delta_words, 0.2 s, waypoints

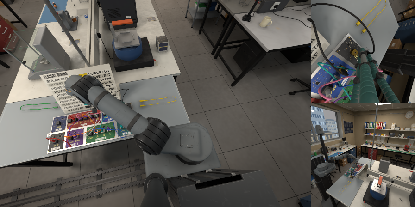R -228 744 377, 62 78 6, 76 -61 22, 16. Base. Camera 1708, 0 89 46, 100 0 0

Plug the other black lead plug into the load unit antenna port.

R down 18 away 1 tipleft 1 close 5 B500500500
